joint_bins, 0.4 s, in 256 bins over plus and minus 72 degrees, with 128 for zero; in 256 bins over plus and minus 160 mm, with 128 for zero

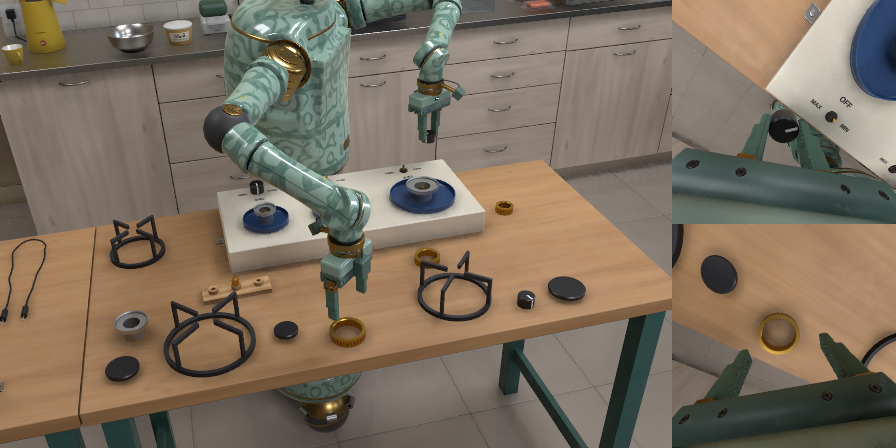R joints 65 95 -80 81 -108 84 -20, 319 -648 83, -1 1 -100, 32 95 1, 88. L joints 109 14 -109 111 120 -84 83, 373 19 140, 0 0 -100, -58 -82 0, 35. Torso joints 353. Base. Camera 614 -1701 947, -24 81 -53, 96 26 -4

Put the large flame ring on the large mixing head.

123 123 123 120 135 117 114 205 132 113 125 124 129 136 162 56 128 128 128 128
